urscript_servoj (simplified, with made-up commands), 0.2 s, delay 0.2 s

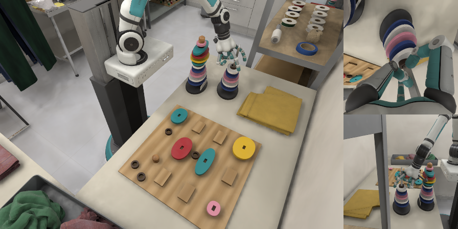R joints -47 16 122 -35 30 73, 455 322 176, 39 0 -92, 92 4 39, 113, tips 0 28 100, 26 -8 108, 51 65 146, -48 67 148, -26 -8 108. Torso joints 690. Base. Camera 719 -626 842, -37 54 -76, 83 56 0
servoj([-0.8207, 0.2857, 2.1282, -0.6024, 0.5211, 1.2794])
rq_move(73)
set_thumb([0.000, 0.028, 0.100])
set_index([0.026, -0.008, 0.108])
set_middle([0.051, 0.065, 0.146])
set_ring([-0.048, 0.067, 0.148])
set_little([-0.026, -0.008, 0.108])
set_torso([0.690])
set_base([0.000, 0.000, 0.0000])

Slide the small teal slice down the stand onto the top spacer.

servoj([-0.8336, 0.1640, 2.1369, -0.4941, 0.6167, 1.1353])
rq_move(71)
set_index([0.025, -0.008, 0.109])
set_middle([0.050, 0.067, 0.146])
set_ring([-0.048, 0.068, 0.148])
set_little([-0.025, -0.008, 0.109])
